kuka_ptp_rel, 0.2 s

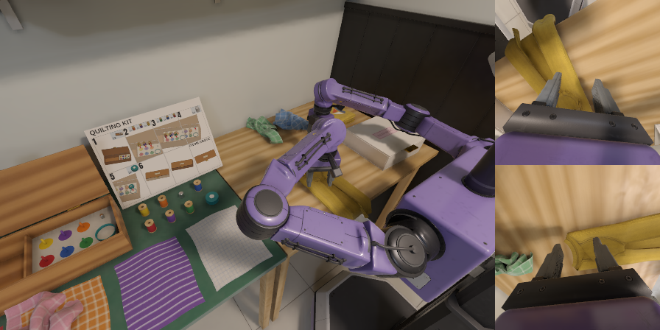R joints 87 16 109 70 -48 -132 11, 572 -50 101, -3 5 -100, -100 -1 3, 56. L joints 117 52 80 127 -36 -103 71, 374 128 111, 0 -7 -100, 56 83 -6, 58. Torso joints 591. Base. Camera 7 636 717, 63 -39 -67, -53 -84 -2

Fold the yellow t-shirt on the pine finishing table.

R: PTP_REL {A1 -0.63, A2 -0.27, A3 0.35, A4 -0.88, A5 -0.73, A6 0.76, A7 -1.21}
L: PTP_REL {A1 -1.87, A2 -0.15, A3 0.84, A4 -3.91, A5 -0.04, A6 -1.17, A7 -9.19}
